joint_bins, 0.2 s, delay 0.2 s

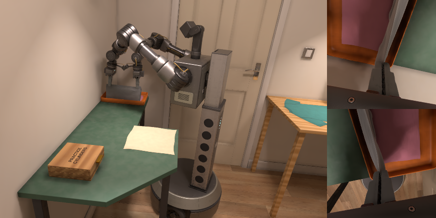R joints 112 -9 -92 92 -84 22 173, 426 68 127, -2 -1 -100, 34 -94 0, 2. L joints 127 4 -139 85 -48 33 -170, 613 135 127, 12 4 -99, -34 94 0, 2. Torso joints 599. Base. Camera -334 1432 642, 34 -85 -40, -91 -40 7

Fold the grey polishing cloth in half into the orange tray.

124 133 125 133 129 123 128 3 123 123 128 122 129 127 130 4 128 128 128 128
